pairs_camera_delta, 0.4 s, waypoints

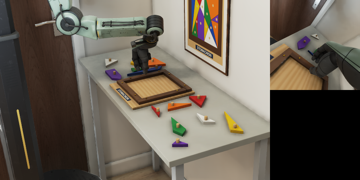R 34 -95 2000, 11 88 46, -42 -38 82, 26, tips 20 33 149, 31 79 150, 8 78 150, -13 48 79. Base. Camera 834, -6 -90 -43

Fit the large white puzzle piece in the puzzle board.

position x=+1 y=-33 z=+36 rotation rx=+2.1 ry=+22.5 rz=+12.1 grip=-3 thumb thumb_x=+0 thumb_y=+3 thumb_z=-1 index index_x=+0 index_y=-2 index_z=+0 middle middle_x=+0 middle_y=-3 middle_z=-1 ring ring_x=+0 ring_y=+0 ring_z=+0
